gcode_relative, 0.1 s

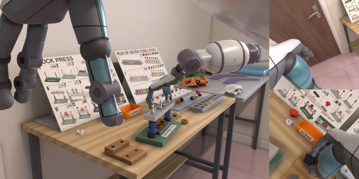R 795 -373 32, 0 0 -100, 100 6 0, 26, tips 21 35 153, 33 81 155, 9 81 155. L 599 428 306, 0 0 -100, -100 0 0, 119, tips 22 14 152, 30 -130 154, 6 -130 154. Base. Camera 396 625 387, 45 -86 -24, -88 -47 2

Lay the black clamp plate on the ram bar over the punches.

T1 G91 G1 X-1.4 Y4.0 Z18.4 A0.0 B0.0 C0.0 S11.0
